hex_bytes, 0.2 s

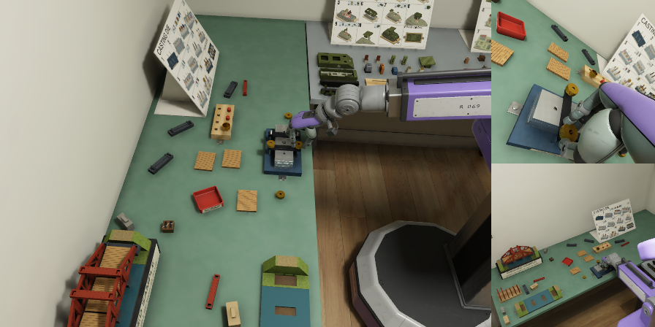R 185 893 876, 0 100 -1, -93 0 36, 17, tips 14 29 122, 23 61 123, 6 62 123, -8 29 64, -17 31 56. Base. Camera 975, 1 75 66, 100 -2 0

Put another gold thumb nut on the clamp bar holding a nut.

80080080080D800CCEF85800800800800800800800800800800800800800800800800800800
